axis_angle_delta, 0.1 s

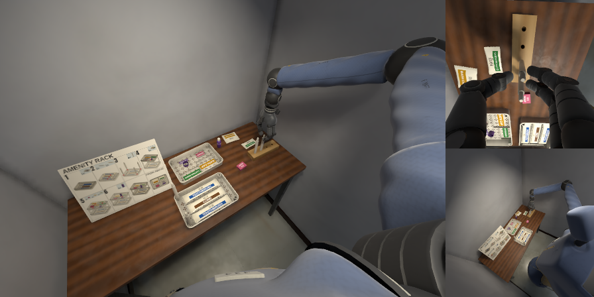R 810 -474 163, 1 1 -100, -97 -26 -1, 25, tips 0 -24 176, 15 23 178, -15 23 178. Base. Head -15 47. Camera 137 -29 864, 66 -18 -73, -27 -96 0

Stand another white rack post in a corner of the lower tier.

position: -0.1 -0.1 -2.0; rotation: -0.43 -0.90 0.02 0.3; gripper: 1.9; thumb: 0.0 0.4 0.0; index: 0.0 -0.4 0.0; middle: 0.0 -0.4 0.0
base: 0.0 0.0 0.0
head: 0.1 0.0
